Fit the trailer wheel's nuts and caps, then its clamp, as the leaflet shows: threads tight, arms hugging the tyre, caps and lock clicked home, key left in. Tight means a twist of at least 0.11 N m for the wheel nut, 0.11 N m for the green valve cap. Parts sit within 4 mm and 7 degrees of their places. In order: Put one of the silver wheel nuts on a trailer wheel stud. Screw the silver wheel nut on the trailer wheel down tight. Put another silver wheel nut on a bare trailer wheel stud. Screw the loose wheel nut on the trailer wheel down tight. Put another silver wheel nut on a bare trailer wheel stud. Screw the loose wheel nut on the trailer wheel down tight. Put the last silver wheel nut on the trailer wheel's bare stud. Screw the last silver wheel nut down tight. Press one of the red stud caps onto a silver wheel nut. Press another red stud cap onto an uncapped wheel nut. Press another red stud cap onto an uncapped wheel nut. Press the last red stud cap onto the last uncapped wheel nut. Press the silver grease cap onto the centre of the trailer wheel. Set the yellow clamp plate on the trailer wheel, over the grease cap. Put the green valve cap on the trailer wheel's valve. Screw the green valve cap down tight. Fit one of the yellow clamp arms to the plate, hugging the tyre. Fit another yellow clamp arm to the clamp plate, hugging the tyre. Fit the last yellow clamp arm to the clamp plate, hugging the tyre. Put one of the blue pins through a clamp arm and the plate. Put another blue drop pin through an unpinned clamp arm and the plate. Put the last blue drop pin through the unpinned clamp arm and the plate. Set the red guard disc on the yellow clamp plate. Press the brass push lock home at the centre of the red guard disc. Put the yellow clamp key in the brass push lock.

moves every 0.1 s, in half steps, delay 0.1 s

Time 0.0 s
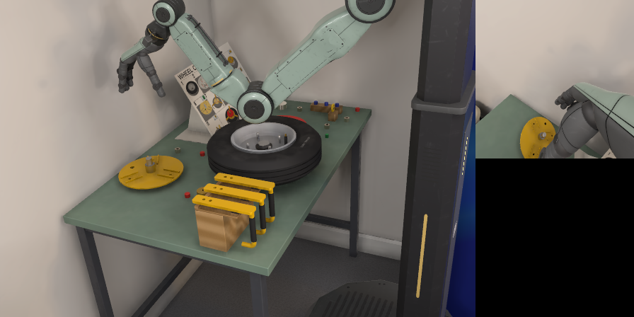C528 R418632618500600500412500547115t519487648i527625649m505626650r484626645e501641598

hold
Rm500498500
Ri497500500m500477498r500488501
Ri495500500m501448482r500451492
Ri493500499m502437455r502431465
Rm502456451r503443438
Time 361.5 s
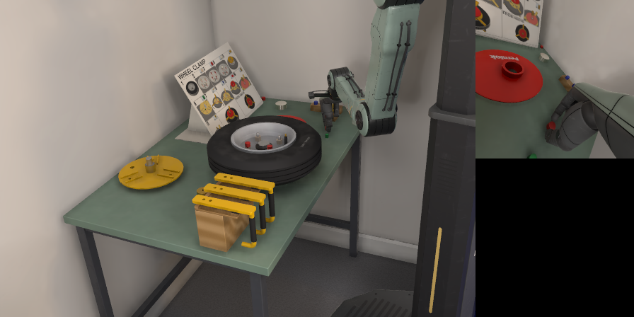C528 R567718716500600500496500600007t520538649i521577650m508552590r487548580e585661601

Rt500504500i501495500
Rt500504500i501495500
Rt500502499i500497499
Rt501505498i501494498m500500498r500500498
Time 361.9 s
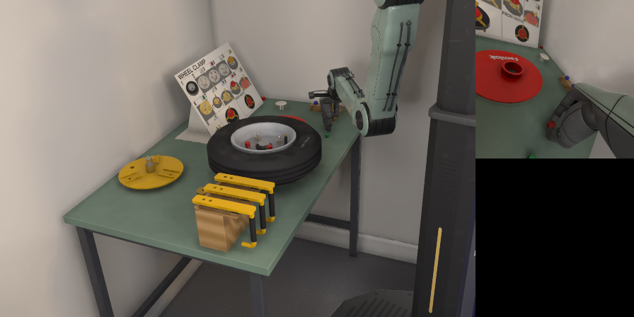C528 R567718716500600500497500600004t519540649i521574651m508552590r487548580e585661601

Rt501509497i501490497m500500496r500500496
Rt501510497
Rt501510497i501490497m500500496r500500496
Rm500500496r500500497
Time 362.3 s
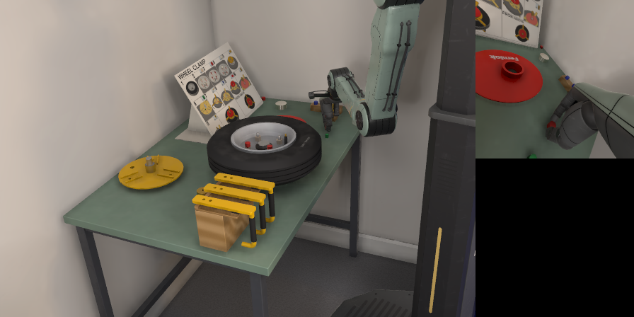C528 R567718716500600500496500600002t520541648i521573650m508552586r487548576e585661601

R500500500t501510497m500500496r500500497
Rm500500496r500501497
Rm500500496r500501497
hold
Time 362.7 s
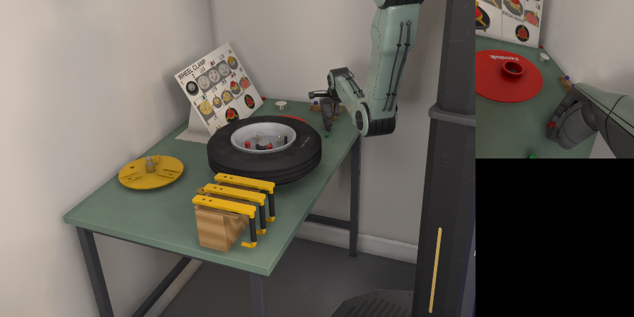C528 R567718716500600500496500600002t519541648i521573650m508553581r487549572e585661601

Rm500500497r500501497
hold
Rm500501498r500501498
Rt501506499i501493498r499502499
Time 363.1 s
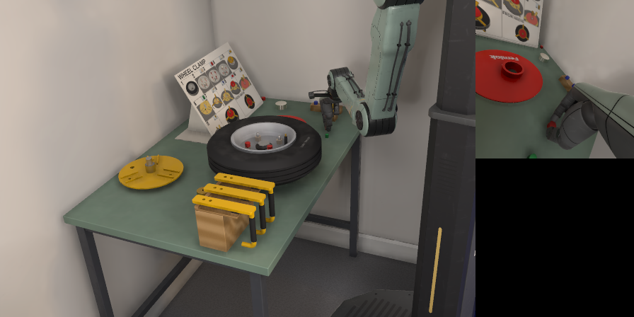C528 R567718716500600500496500600002t519541648i521573650m508553577r487550568e585661601

R500494500m500501499
R500488500
R500478500
R499470498
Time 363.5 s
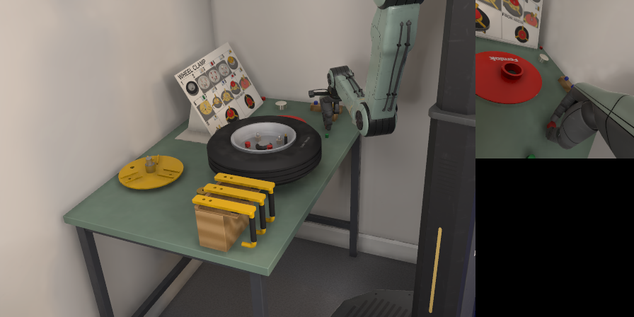C528 R567716716500600500496500600004t519540649i521572650m508554576r486552568e585661601

R497454497500494500500
R494442492499488498500
R488428481499484498500t502508498
R476420469500482500500t502509497i501492497
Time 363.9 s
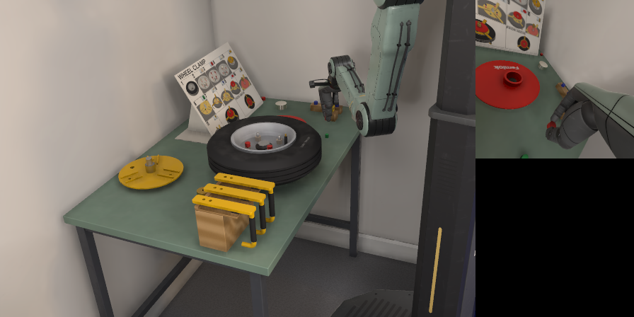C528 R566705715500600500491500600004t519540649i521572650m508554576r486552568e585661601

R465422454500480500500t502510497i501491497
R457430445498478501500t502511497i502490497
R452442438498478501500
R447452431498478501500t502510497
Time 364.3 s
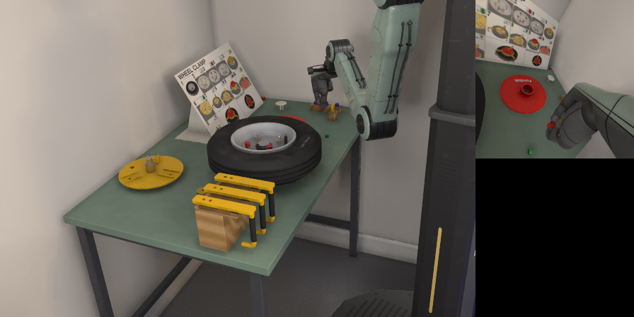C528 R558689704500600501476499597003t520541648i521573650m508554576r486552568e585662597

R444466424498478501500i501490497
R440478421498478501500
R439488419497478499500
R439494419497478499500
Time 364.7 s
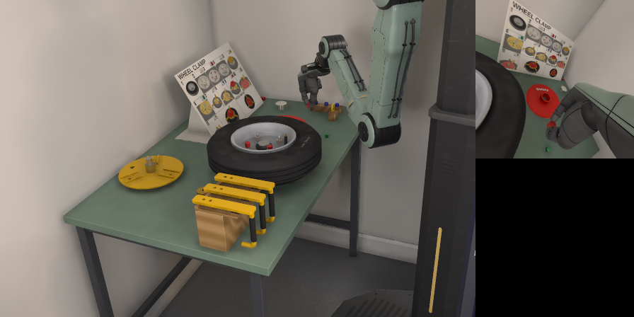C528 R546682688500600501460499592003t520541648i521573650m508554576r486552568e585663589

R438500420496478502500
R438502420497478503500
R438502420498478501500
R439502419498478501500
